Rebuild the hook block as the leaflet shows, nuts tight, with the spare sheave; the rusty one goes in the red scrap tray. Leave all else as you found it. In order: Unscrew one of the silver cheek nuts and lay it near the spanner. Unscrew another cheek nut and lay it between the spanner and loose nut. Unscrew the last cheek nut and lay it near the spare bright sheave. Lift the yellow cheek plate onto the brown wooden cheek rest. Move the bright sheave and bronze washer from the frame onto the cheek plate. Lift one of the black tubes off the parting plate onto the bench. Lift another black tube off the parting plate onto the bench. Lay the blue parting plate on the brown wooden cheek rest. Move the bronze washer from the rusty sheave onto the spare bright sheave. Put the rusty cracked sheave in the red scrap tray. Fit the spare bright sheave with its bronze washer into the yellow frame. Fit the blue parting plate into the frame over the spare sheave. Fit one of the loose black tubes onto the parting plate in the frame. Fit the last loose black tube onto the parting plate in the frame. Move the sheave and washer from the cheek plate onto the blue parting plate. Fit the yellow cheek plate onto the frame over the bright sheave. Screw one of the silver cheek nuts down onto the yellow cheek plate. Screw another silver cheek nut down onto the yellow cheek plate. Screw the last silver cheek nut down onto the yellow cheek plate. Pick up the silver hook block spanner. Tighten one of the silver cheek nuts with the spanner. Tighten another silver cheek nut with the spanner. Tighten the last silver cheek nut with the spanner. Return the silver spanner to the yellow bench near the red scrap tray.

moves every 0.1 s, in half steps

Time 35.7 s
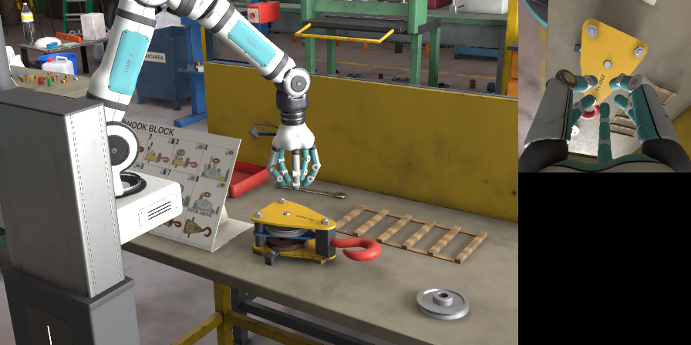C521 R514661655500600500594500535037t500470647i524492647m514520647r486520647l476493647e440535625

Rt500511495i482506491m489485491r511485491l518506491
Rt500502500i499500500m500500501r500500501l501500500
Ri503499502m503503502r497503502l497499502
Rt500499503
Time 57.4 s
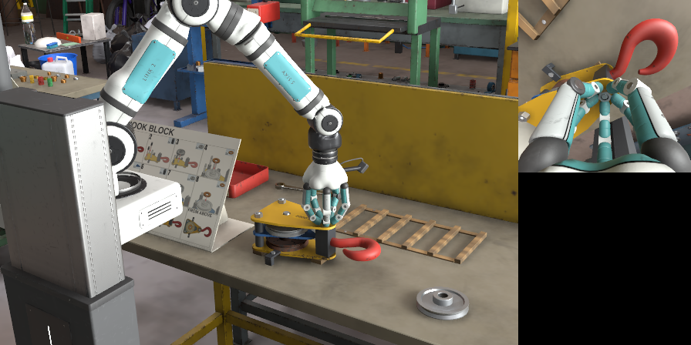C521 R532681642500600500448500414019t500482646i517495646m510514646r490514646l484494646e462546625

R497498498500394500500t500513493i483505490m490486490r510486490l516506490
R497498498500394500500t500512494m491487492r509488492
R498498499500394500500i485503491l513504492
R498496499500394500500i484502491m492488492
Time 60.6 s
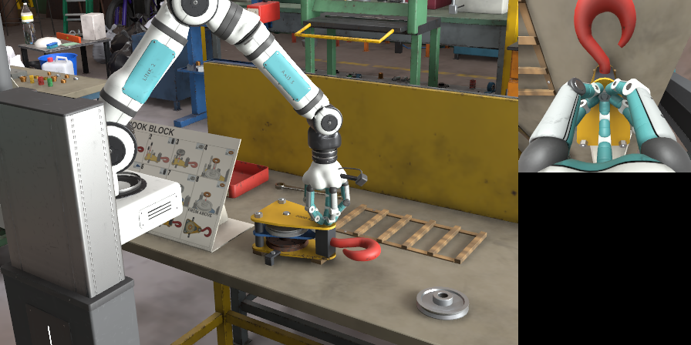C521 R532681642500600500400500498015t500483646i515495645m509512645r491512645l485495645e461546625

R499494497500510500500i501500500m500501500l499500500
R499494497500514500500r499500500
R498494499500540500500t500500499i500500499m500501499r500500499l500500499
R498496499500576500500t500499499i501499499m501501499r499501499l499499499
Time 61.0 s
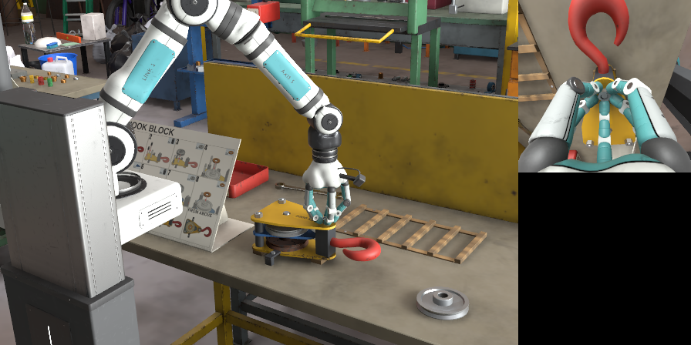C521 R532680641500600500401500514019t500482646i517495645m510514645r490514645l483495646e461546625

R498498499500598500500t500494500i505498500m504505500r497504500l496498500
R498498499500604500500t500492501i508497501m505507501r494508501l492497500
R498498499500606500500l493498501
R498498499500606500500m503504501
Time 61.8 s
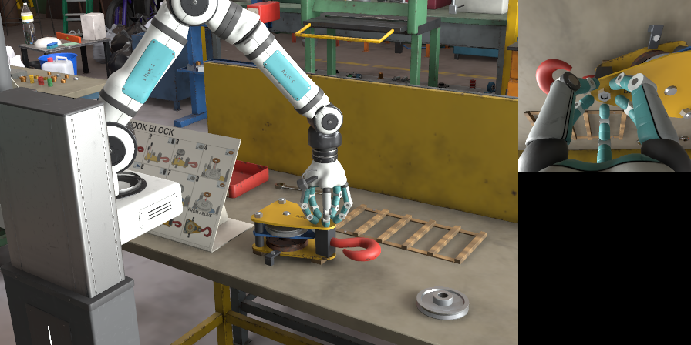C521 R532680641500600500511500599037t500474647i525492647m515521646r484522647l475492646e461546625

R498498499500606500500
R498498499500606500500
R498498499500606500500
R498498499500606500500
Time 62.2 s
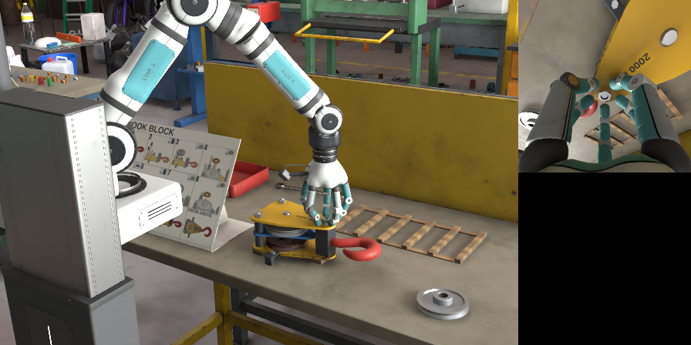C521 R532680642500600500578500562037t500474647i525492647m515521646r484522647l475492646e461546625

R499498497500604500500
R499498497500604500500
R498498499500606500500
R498500499500606500500
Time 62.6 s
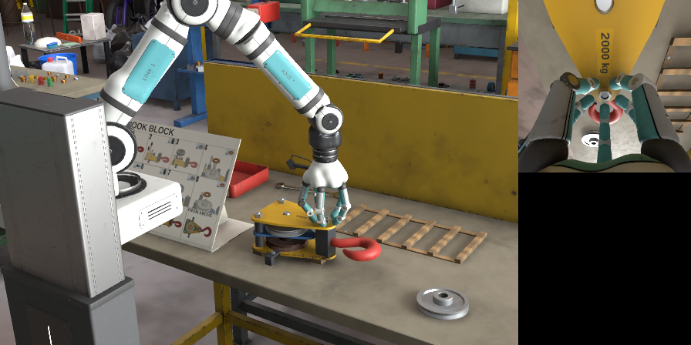C521 R532680641499600500599500489037t500474647i525492647m515521646r484522647l475492646e461546625

R498500499499606497500
R498498499499606497500
R497496498500604500500
R497498498502604501500
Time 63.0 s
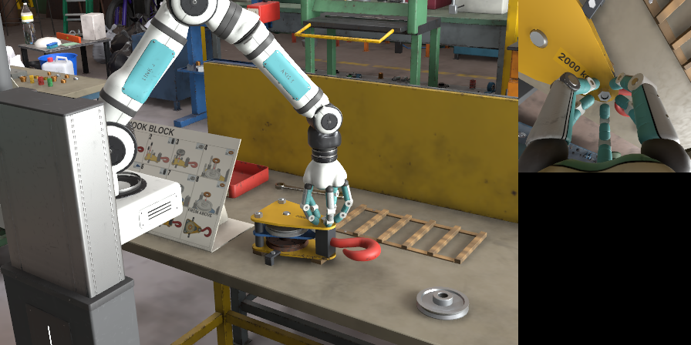C521 R532680641500600500562500422037t500474647i525492647m515521646r484522647l475492646e461546625

R498500499500606500500
R498498499500606500500
R498498499501606498500
R498498499501606498500
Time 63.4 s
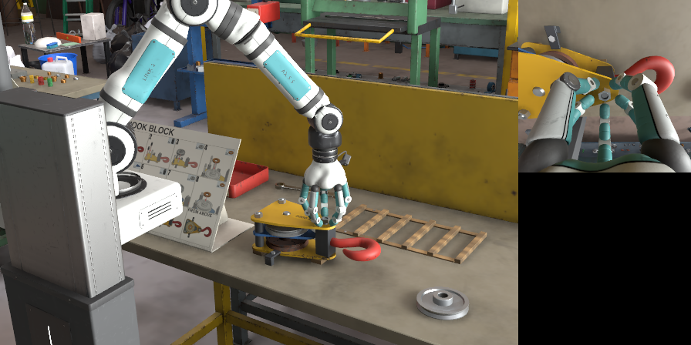C521 R532680641500600500498500400037t500474647i525492647m515521646r484522647l475492646e461546625

R498498499500606500500
R498498499500604500500
R498498499500604500500
R498498499500592500500
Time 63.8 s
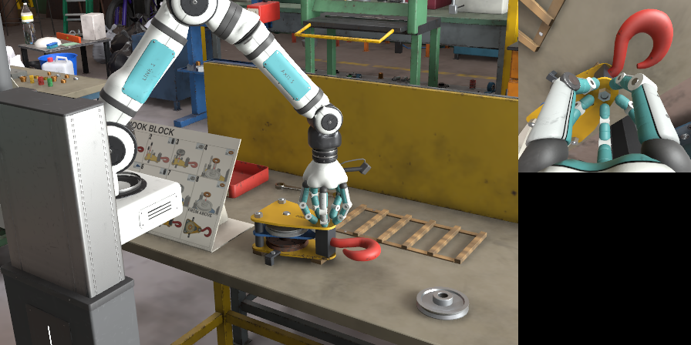C521 R532680641500600500422500438037t500474647i525492647m515521646r484522647l475492646e461546625

R498498499500554500500
hold
hold
R498500499t500501500r500499500
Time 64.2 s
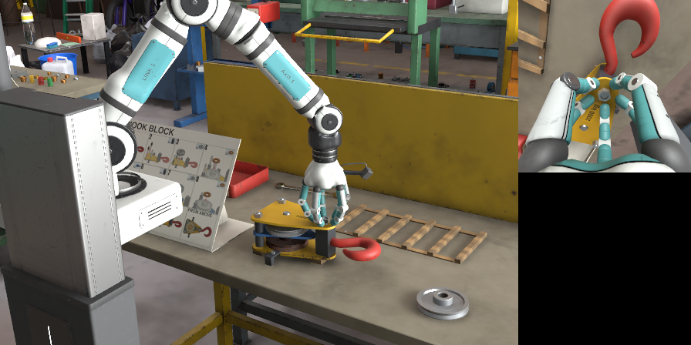C521 R532680641500600500409500458037t500474647i525492647m515521646r484522647l475492646e461546625

R498500499500496500500t500505500i496501500m498497500r502497500l503501500
R498500499500488500500i493502500m496495500r504494500l506502500
R498500499500478500500t500505500i495502500m494492500r504494500l509503500
R498500499500446500500t500505500i495502500m497496500l504501500
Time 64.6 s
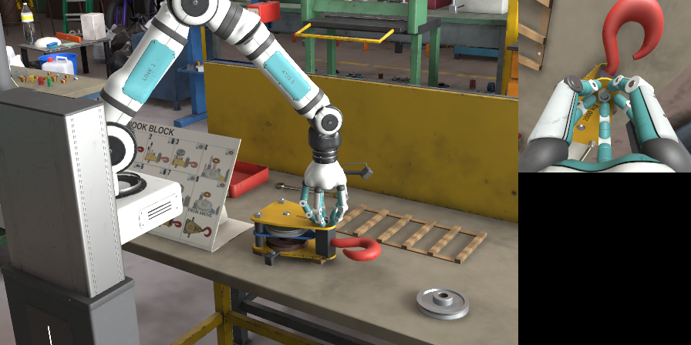C521 R532681641500600500413500450027t500478647i520493647m512517647r487517647l480493646e461546625

R498498499500412500500t500505500i495502500m497496500r503496500l504502500
R498498499500398500500t500503498i495502498m498497498r503496498l504501498
R498498499500396500500t500501500i499500500m500499500r501499500l501500500
R497498498500394500500t500501499i498500499m499499499r501499499
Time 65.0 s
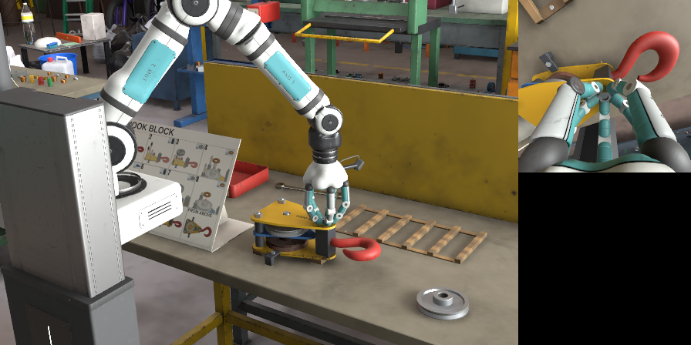C521 R532681641500600500457500410019t500482646i517495646m510514646r490514646l484495646e462546625

R497498498500394500500t500506498i491501496m496494497r505494497l506503497
R498498499500394500500t500511494i484504491m491488492r509488492l513505492
R498498499500394500500t500513493i481506489m490485490r511486490l516506490
R498496499500394500500m491485490l515504491
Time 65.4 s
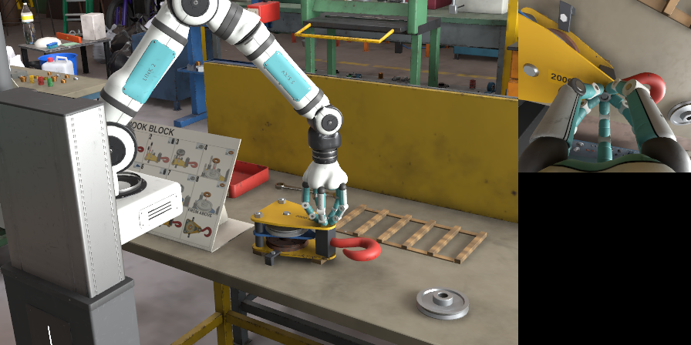C521 R532681641500600499543499410015t500484645i516495646m508514646r491512645l486495645e461546625

R498496499502394501500t500511494l514504492
R498496499502394501500
R498496499500396500500m493484490
R497496498500396500500
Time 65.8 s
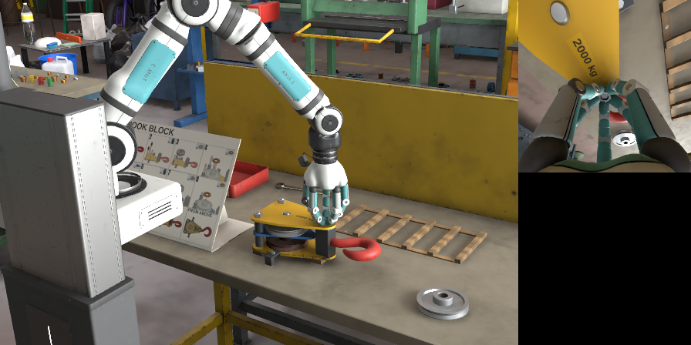C521 R532681641500600500594500466015t500485645i516495646m508514646r491512645l486495645e461546625

R496496500500394500500
R496496500500394500500
R497496498500394500500
R497496498500394500500i484507490r510488491l513504493
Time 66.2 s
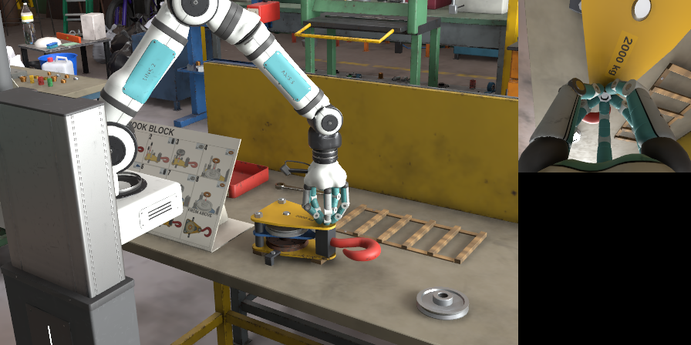C521 R532681641500600500590500543015t500485645i516495646m508514646r491512645l486495645e461546625

R497496498500394500500
R497496498498394499500
R497496498498394499500t500510495m494484491
R497496498499394502500
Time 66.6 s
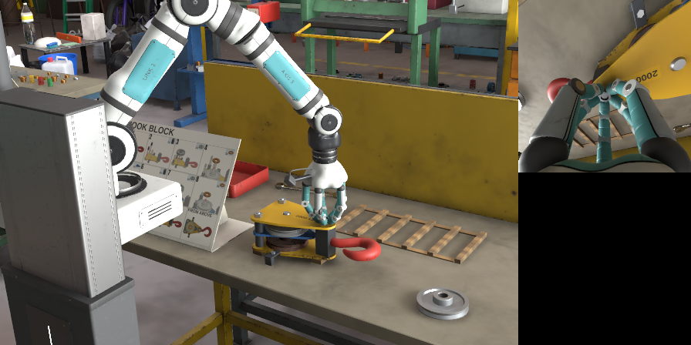C521 R532681642501600500533500594015t500485645i516495646m508514646r491512645l486495645e461546625

R497496498499396502500
R497496498500396500500t500509495i486507491m495485491r509490492l511503493
R497496498500394500500t500508496i486507492m496485492r509491493l510503494
R497496498500394500500i487506492m496486492
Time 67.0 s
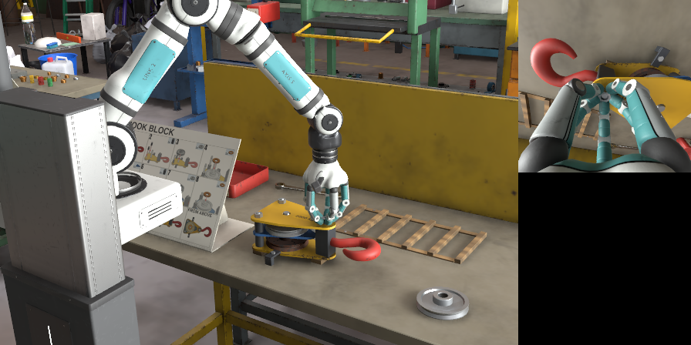C521 R532681642500600500457500590015t500485646i516496646m508514646r491512646l486495645e461546625

R497496498500394500500m496486493l510503495
R498498496500394500500t500507496i488506493m496487493r508492494l509502495
R498498496500394500500
R498496496500394500500l508502495
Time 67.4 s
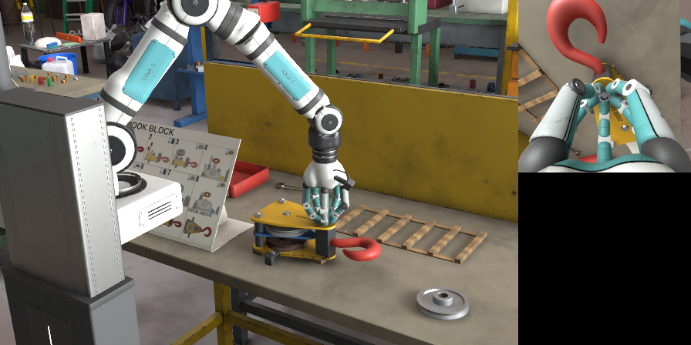C521 R532680642500600500406500533015t500484646i516496646m509513646r491512646l486495645e461546625

R499498497500422500500m497488493r508493494
R499498497500464500500i487506492m496487492r508492494l509503495
Rt500508496m495486492
Rt500509495i486507491r509491493l511503494
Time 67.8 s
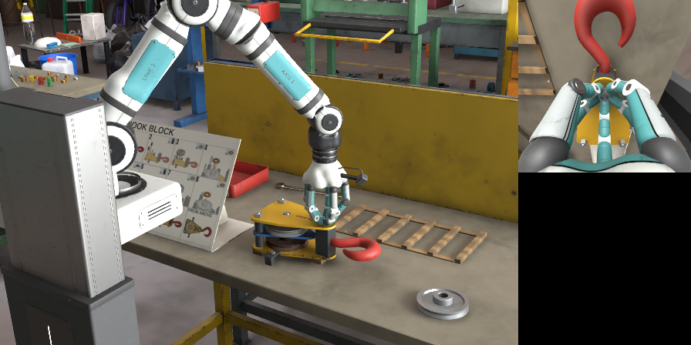C521 R531680642500600500400500498015t500484646i516496646m509513646r491512646l485495645e461546625

Rm494486492
Rt500504498i493503497m497493497r505496497l505501498
R499496497500504500500t500499500i500500501m500499500r500500501l499500500
R499496497500510500500i501500500m501500500r500501500
R499496497501516498500t500499500m501500500r500501500
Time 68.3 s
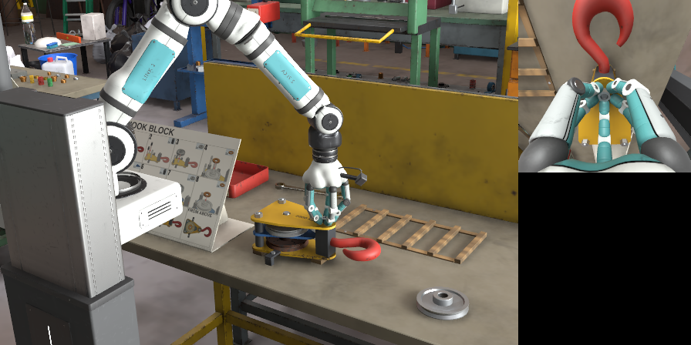C521 R532680641500600500400500503018t500483646i517495647m509514646r490513647l484495646e461546625

R498496499501542498500i501500499m501501499r500501499l500500499
R498498499500576500500t500498499i502500499m501501499r499501499l499499499
R498498499500598500500t500494500i506498500m503504500r497504500l495498500
R498498499500604500500t500491500i507497500m505506501r495507500l490496501
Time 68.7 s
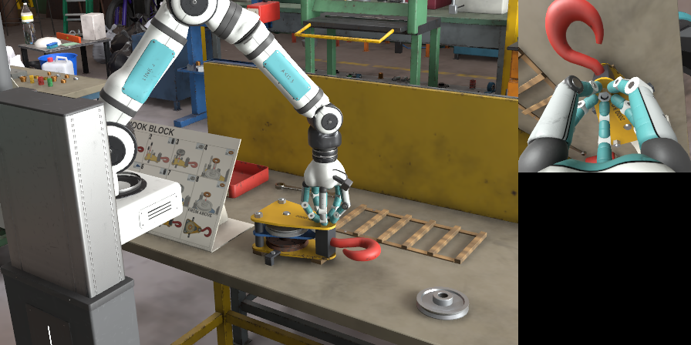C521 R532680641500600500418500557025t500479646i520494646m511517646r488516646l481494645e461546625

R498498499500606500500t500493501r496506501
R498500499500606500500l495498501
R498498499500606500500m502502500
R497498498500606500500r499501500
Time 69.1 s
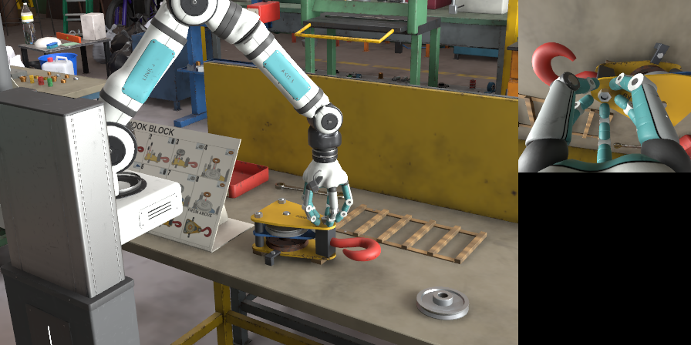C521 R532680641500600500472500596036t500473647i525492646m515521647r485520646l474491646e461546625

R498498499500606500500
R498498499500604500500
R498498499500604500500
R498498499500606500500
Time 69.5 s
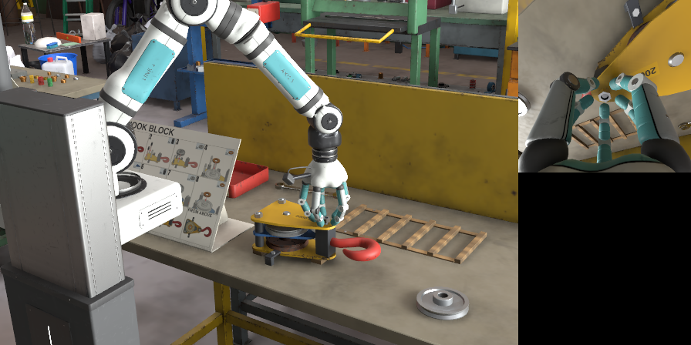C521 R532680641500600500557500582037t500473647i525492646m516521646r485521646l474491646e461546625

R498498499500606500500
R498498499500606500500
R498498499501606498500
R498498499501606498500
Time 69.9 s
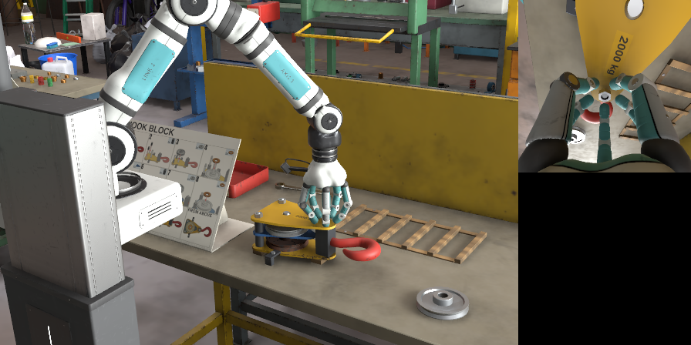C521 R532680641500600500598500518037t500473647i525492646m516521646r485521646l474491646e461546625

R498498499500604500500
R498498499500604500500
R498500499500606500500
R498498499500606500500
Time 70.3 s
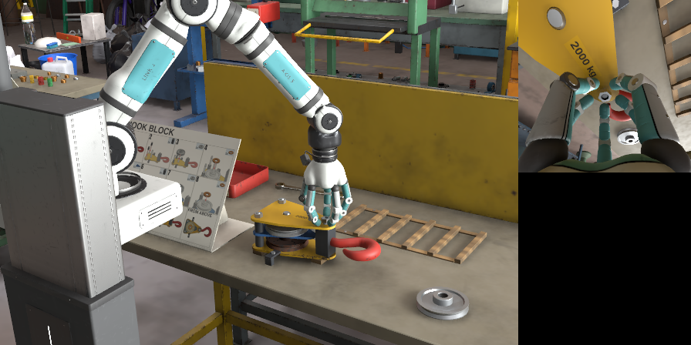C521 R531680641500600499582500443037t500473647i525492646m516521646r485521646l474491646e461546625

R499498497500606500500
R499498497501606498500
R498498499501606498500
R498498499500604500500
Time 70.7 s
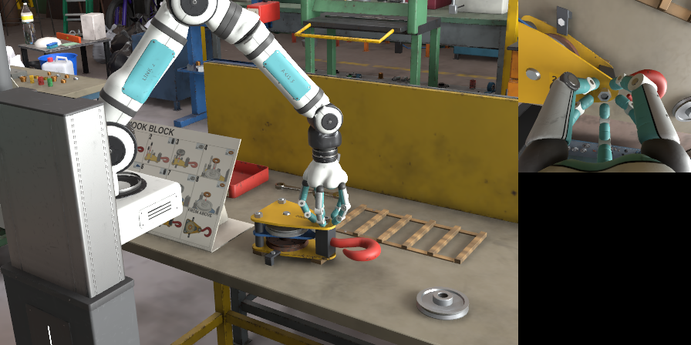C521 R532680641500600500518500402037t500473647i525492646m516521646r485521646l474491646e461546625

R498498499500604500500
R498498499500606500500
R498498499500606500500
R498498499500606500500
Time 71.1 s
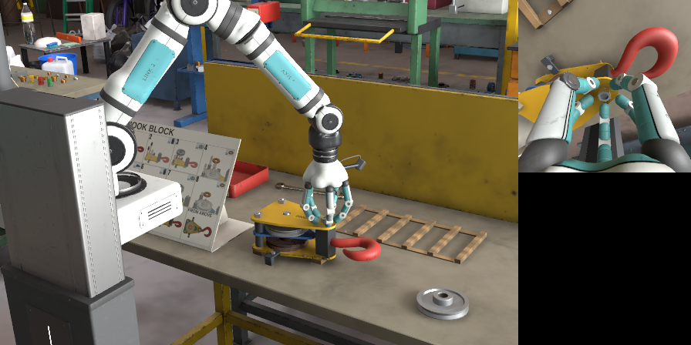C521 R532680641499600500443500418037t500473647i525492646m516521646r485521646l474491646e461546625

R498498499499606497500
R498498499499592497500
R497498498500552500500
hold
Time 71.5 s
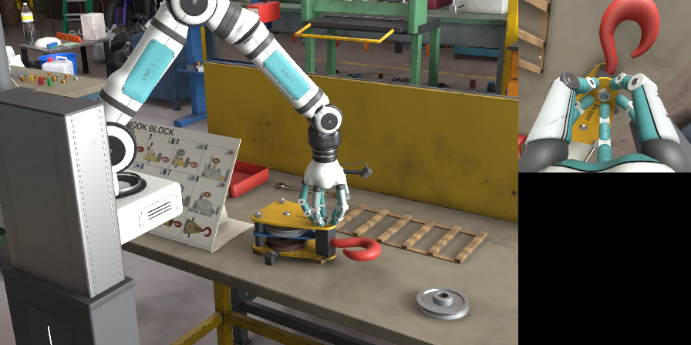C521 R532680641500600500410500457037t500473647i525492646m516521646r485521646l474491646e461546625

R498498499500502500500
hold
hold
R498498499500498500500t500503500i498500500m499498500r501499500l502501500
R498500499500494500500t500506500i495501500m497496500r503496500l505502500
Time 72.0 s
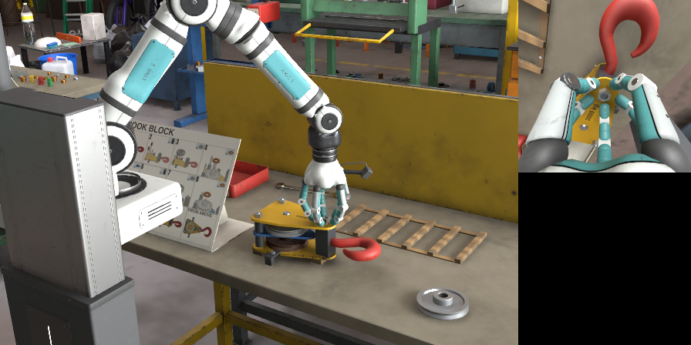C521 R532680641500600500410500457035t500475647i524492646m515521646r485521646l475492646e461546625

R498500499500488500500t500507500i492503500m495493500r505493500l508503500
R498498499500478500500i496502500m497496500r503496500l504502500
R498498499500446500500t500505500i495502500m497496500r503496500l505502500
R498498499500414500500t500501500i499500500m499499500r501499500l501500500
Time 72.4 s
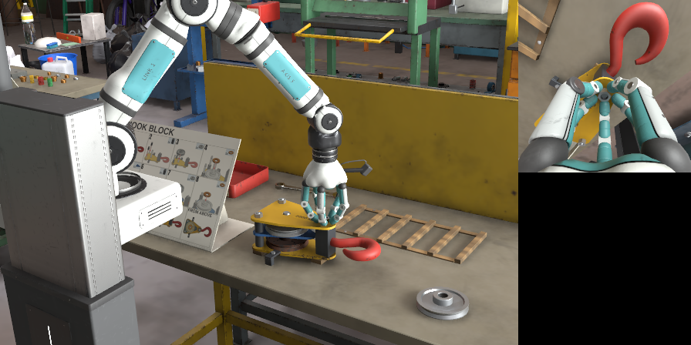C521 R532680641500600500426500432022t500481647i518494647m511515647r489515647l481494647e461546625

R498498499500398500500t500504498i494502497m496495497r504495497l506502497
R498498499500396500500t500509495i487504493m492489493r508490493l512504493
R498498499500394500500t500513493i482506490m489485490r511485490l518506490
R498496499500394500500l515505492
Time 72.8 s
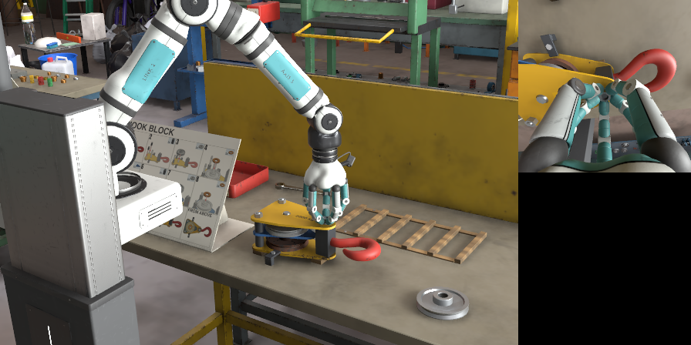C521 R532680641500600499495499400015t500485645i515495645m509513645r490512645l485495645e461546625

R497496498500394500500
R497496498502394501500r511488491
R498496499502394501500
R498496499500396500500i484505490m490486490
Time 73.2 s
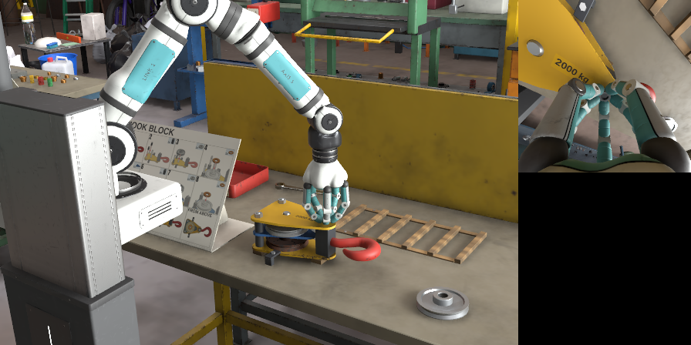C521 R532680641500600500567500426015t500485645i515495646m509513646r490512645l486495645e461546625

R498496499500396500500
R497496498500394500500
R497496498500394500500
R497496498500394500500
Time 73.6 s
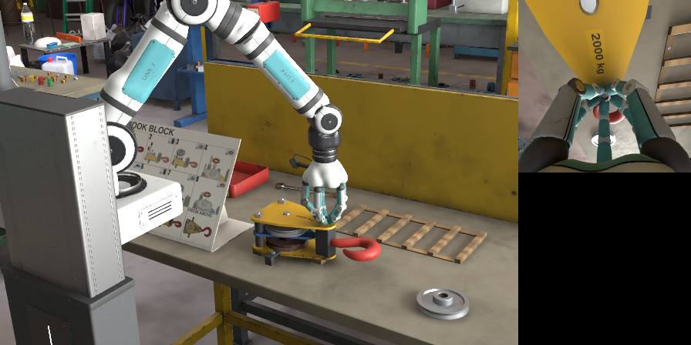C521 R532680641500600500600500495015t500485645i515495645m509513646r490512645l486495645e461546625

R497496498500394500500
R497496498500394500500
R497496498498394499500m491485490r512489491l513505492
R497496498498394499500
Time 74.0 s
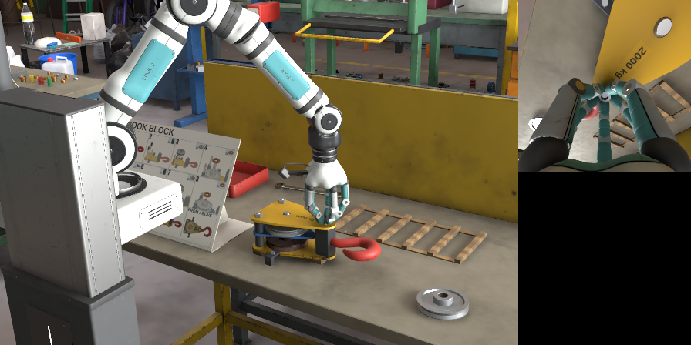C521 R532680641501600500574500567015t500485645i515495645m509513646r490512645l486496645e461545625

R497496498499394502500
R497496498499394502500
R497496498500396500500
R497496498500396500500
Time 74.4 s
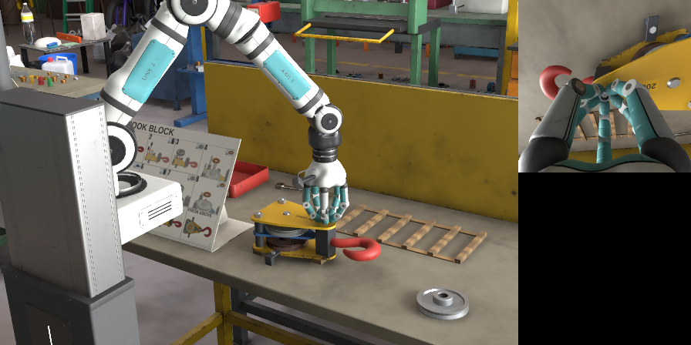C521 R532680641500600500505500600015t500485645i515495645m510513646r491512645l485496645e461546625

R497496498500394500500
R497496498500394500500
R497496498500394500500
R497496498498394499500
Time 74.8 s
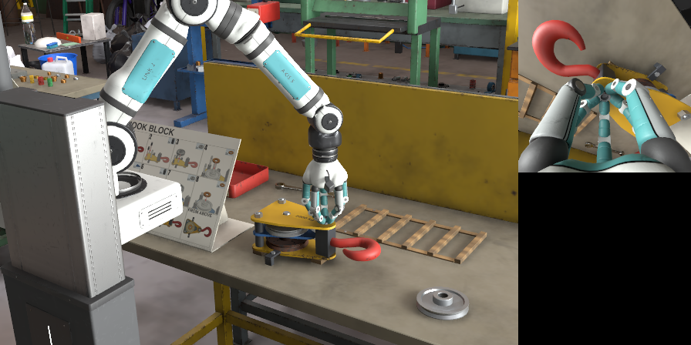C521 R532680641500600500433500574015t500485645i515495645m509513646r491512645l485496645e461546625

R497496498498394499500t500509495i485507490m490486490r512488490
R497496498500394500500
R498498499500394500500
R498500499500422500500
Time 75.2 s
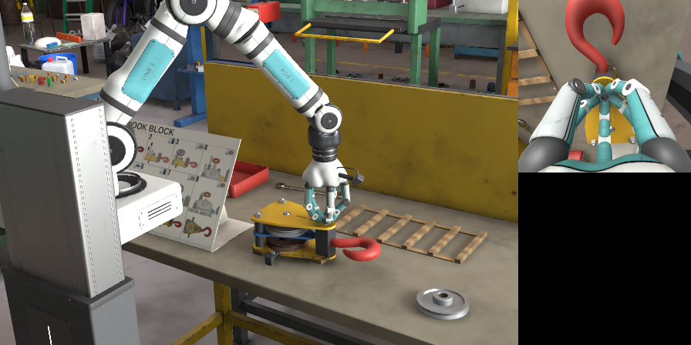C521 R532680641500600500400500507015t500485645i515495645m509513646r491512645l486496645e461545625

R498498499500464500500
hold
Rt500507496i487506492m491488492r511491492l511504494
Rt500505498i490505494m493490493r509493494l508503496
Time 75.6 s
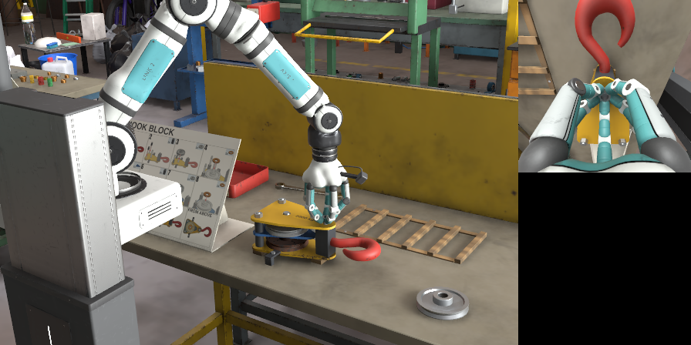C521 R532680641500600500400500498015t500485645i515495645m509513646r491513645l486496645e461545625

R498486499
R498468499t500506497
R497458505500506500500
R496460514500516500500
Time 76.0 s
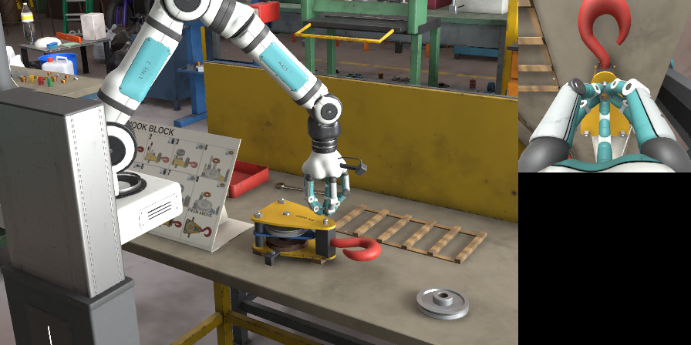C521 R531673642500600500400500502016t500484646i515495646m510513646r491513645l485496645e458543625

R496472535500532500500
R494486557500550500500
R492498575500566500500i488507493m492489493r509492494l509503495
R492506584500576500500t500508496i487507492m491488492r511490492l511503494
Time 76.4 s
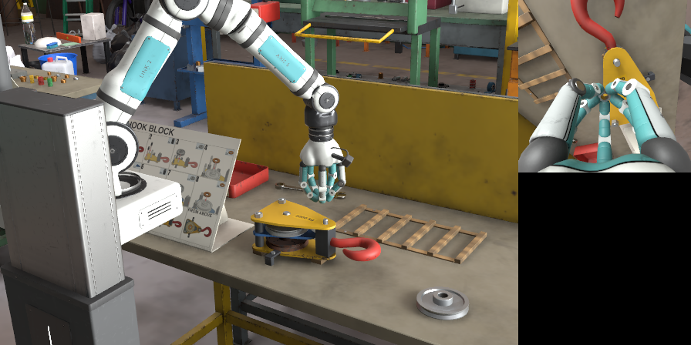C521 R530671655500600499409500541016t500484646i515495646m510513646r491513645l485496645e456543629

R491512585500580500500t500509495i485508490m490486490r512489491l513504492
R491518585502580501500t500510495i484508490m489486490r512488490l514504492
R491520585503580499500l513504492
R491522585501580498500
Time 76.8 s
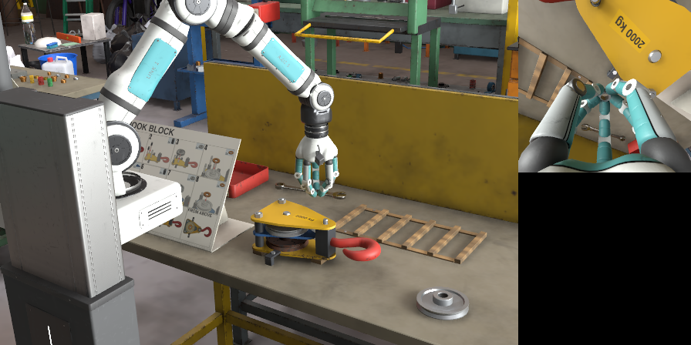C521 R529675672500600499441500581015t500485646i515495646m509513646r491513645l486496645e459547637

R491524585501580498500t500509495
R491526585502580501500
R491528585502578501500t500508495i486507491m491486491r511489491l512504493
R491532585501578498500
